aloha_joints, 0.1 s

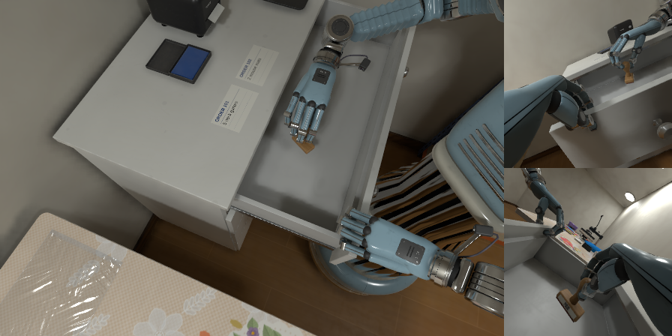R joints -36 37 18 115 115 -53 -85, 287 -277 821, 25 25 -94, 66 66 35, 21, tips 16 72 128, 25 108 127, 7 111 128, -11 104 123, -28 106 106. L joints -9 36 -35 135 35 -41 1, 285 -23 813, -9 -33 -94, -69 70 -18, 12, tips 16 -74 126, 25 -102 128, 6 -102 128, -11 -102 123, -28 -104 106. Torso joints 388. Camera 560 16 1446, -15 -37 -92, -92 38 0
[-0.165, 0.624, -0.609, 2.350, 0.616, -0.721, 0.024, 0.11, 0.016, -0.074, 0.126, 0.025, -0.102, 0.128, 0.006, -0.102, 0.128, -0.011, -0.102, 0.123, -0.028, -0.104, 0.106, -0.622, 0.652, 0.317, 2.001, 1.998, -0.924, -1.483, 0.20, 0.016, 0.072, 0.128, 0.025, 0.108, 0.127, 0.007, 0.111, 0.128, -0.011, 0.104, 0.123, -0.028, 0.106, 0.106, 0.388]

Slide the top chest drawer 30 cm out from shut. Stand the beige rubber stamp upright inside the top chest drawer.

[-0.173, 0.626, -0.607, 2.355, 0.613, -0.722, 0.025, 0.00, 0.018, -0.096, 0.116, 0.022, -0.084, 0.122, 0.006, -0.091, 0.124, -0.011, -0.099, 0.122, -0.027, -0.102, 0.106, -0.580, 0.605, 0.273, 1.904, 1.978, -0.945, -1.565, 0.06, 0.020, 0.094, 0.121, 0.023, 0.093, 0.124, 0.007, 0.100, 0.125, -0.011, 0.104, 0.123, -0.027, 0.107, 0.106, 0.388]
